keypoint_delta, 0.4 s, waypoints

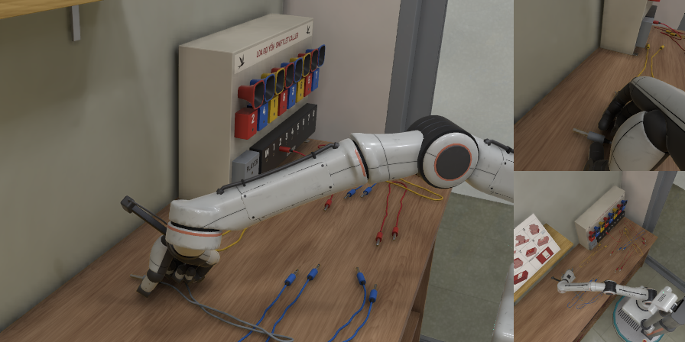R -173 684 1094, -46 88 14, 29 0 96, 11, tips 25 43 154, 25 90 157, 9 62 105, -14 57 94, -30 55 85. Base. Camera 684, 2 37 93, 100 -4 0

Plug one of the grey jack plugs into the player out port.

R499502501504500504500500491t500505500i501495499m500500500r500500500l500500500 B500500500
